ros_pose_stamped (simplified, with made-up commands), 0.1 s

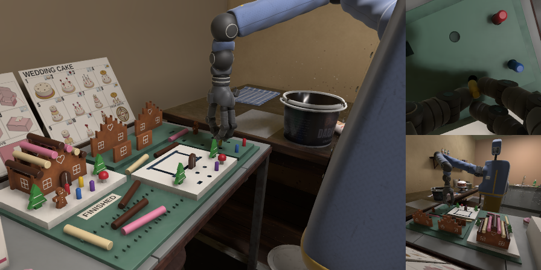R 654 -306 74, -4 1 -100, -96 26 4, 0, tips 0 -12 176, 15 14 179, -15 6 176. Camera 13 620 503, 57 -74 -36, -78 -62 4
pose: {position: {x: 0.6545, y: -0.3056, z: 0.0741}, orientation: {x: 0.606, y: -0.795, z: -0.017, w: 0.011}}
gripper: {position: 0.0000}
thumb: {thumb_x: 0.0000, thumb_y: -0.0124, thumb_z: 0.1759}
index: {index_x: 0.0152, index_y: 0.0135, index_z: 0.1786}
middle: {middle_x: -0.0152, middle_y: 0.0061, middle_z: 0.1765}

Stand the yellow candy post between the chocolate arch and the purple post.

pose: {position: {x: 0.6525, y: -0.3004, z: 0.1086}, orientation: {x: 0.575, y: -0.818, z: -0.021, w: 0.014}}
thumb: {thumb_x: 0.0000, thumb_y: -0.0068, thumb_z: 0.1736}
index: {index_x: 0.0152, index_y: 0.0035, index_z: 0.1746}
middle: {middle_x: -0.0152, middle_y: 0.0048, middle_z: 0.1760}
